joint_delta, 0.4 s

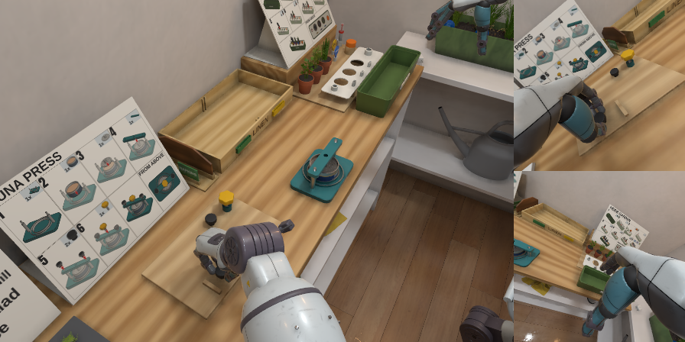R joints 147 69 -62 118 91 -104 47, 587 -337 1226, 0 0 -100, 100 0 0, 119, tips 21 -14 152, 30 130 154, 6 130 155. L joints 144 84 -99 111 78 -65 30, 701 496 949, -1 0 -100, -100 0 1, 20, tips 22 -39 152, 34 -79 154, 9 -79 154. Torso joints 280. Camera 316 822 1756, 47 -54 -70, -76 -65 0

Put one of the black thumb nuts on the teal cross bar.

R499499501500500499500500t500500500i500500500m500500500 L560417490554458396710485t502481494i498509497m500510496
